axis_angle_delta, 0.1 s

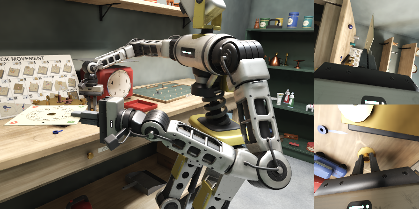R 437 -399 19, 0 0 -100, 95 -32 0, 18. L 486 171 171, 86 -50 0, 0 0 100, 1. Base. Camera 459 773 370, -29 -92 -27, -96 29 3

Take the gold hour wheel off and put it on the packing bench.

right position: 0.0 0.0 -0.1; rotation: 0.35 -0.03 0.94 0.1; gripper: 2.9
left position: 0.0 0.0 0.1; rotation: -0.43 -0.90 0.01 0.4; gripper: 0.0
base: 0.0 0.0 0.0
